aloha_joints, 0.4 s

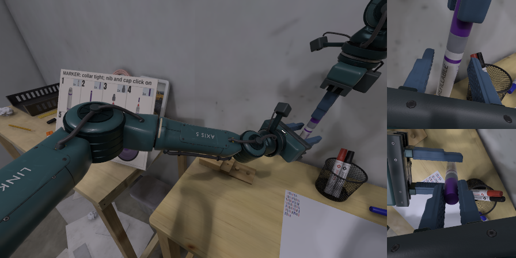R joints 126 59 -104 94 -73 97 -5, 472 -319 251, 15 5 -99, 64 -76 6, 18. L joints 94 -10 -107 76 -23 -20 -66, 481 -319 182, 38 -92 -9, -92 -37 -17, 45. Torso joints 242. Base. Camera 118 -1 439, 83 -1 -55, -2 -100 0
[1.632, -0.167, -1.861, 1.329, -0.400, -0.342, -1.154, 0.41, 2.200, 1.022, -1.812, 1.639, -1.269, 1.692, -0.086, 0.16, 0.242, 0.000, 0.000, 0.000]

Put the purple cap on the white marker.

[1.659, -0.107, -1.873, 1.435, -0.383, -0.385, -1.162, 0.41, 2.201, 1.024, -1.812, 1.640, -1.269, 1.693, -0.087, 0.11, 0.242, 0.000, 0.000, 0.000]
